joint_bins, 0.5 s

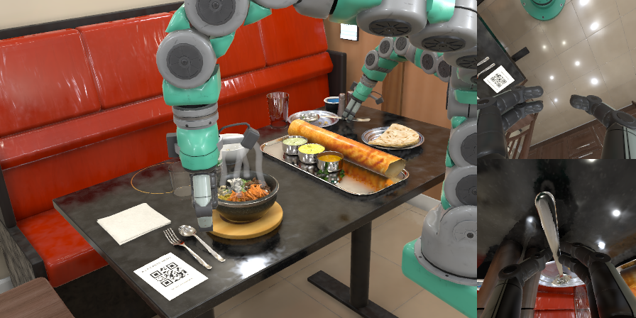R joints 19 31 -5 -3 -161 -26 44, 946 -288 30, 36 28 -89, -59 81 1, 8, tips 0 -14 145, 12 12 147, -12 10 146. L joints 37 0 29 17 -60 34 -83, 135 706 331, 0 0 -100, -90 44 0, 36, tips 0 27 129, 12 -26 131, -12 -26 130. Camera -463 977 711, 80 -44 -41, -51 -86 -7

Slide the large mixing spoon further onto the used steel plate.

128 128 128 128 128 128 128 21 128 123 129 128 133 130 128 130 128 128 128 128 128 128 128 128 72 128 128 128 128 128 128 128 128 128
